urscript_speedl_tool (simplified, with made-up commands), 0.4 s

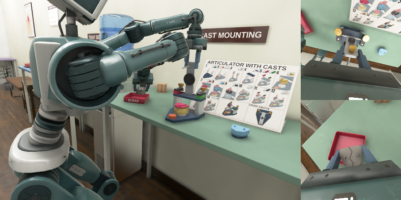R -46 237 1045, -11 76 64, 99 0 17, 62. L 194 72 861, -1 100 -1, 76 0 -65, 40. Base. Camera 313, 1 28 96, 100 -4 0

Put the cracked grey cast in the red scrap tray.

right: speedl(in_tool([0.052, -0.032, 0.054, 0.14, 0.01, -0.15]), a=5)
right: rq_move(121)
left: speedl(in_tool([0.000, 0.000, 0.000, 0.00, 0.00, 0.00]), a=5)
left: rq_move(165)
set_base([0.000, 0.000, 0.000])
